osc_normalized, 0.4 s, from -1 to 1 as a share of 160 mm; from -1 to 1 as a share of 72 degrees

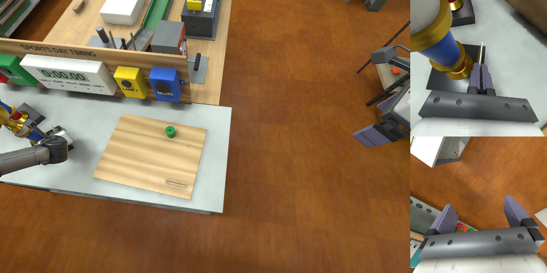R 441 -329 1295, 6 6 -100, 75 -66 1, 94. L 474 653 935, 51 64 -57, 70 -70 -14, 2. Base. Camera 220 6 1626, 42 4 -91, 10 -99 0

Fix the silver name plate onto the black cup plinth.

[0.000, 0.000, 0.000, 0.000, 0.000, 0.000, -1.00, 0.019, -0.019, -0.002, 0.000, 0.000, 0.000, 0.99, 0.000, 0.000, 0.000]
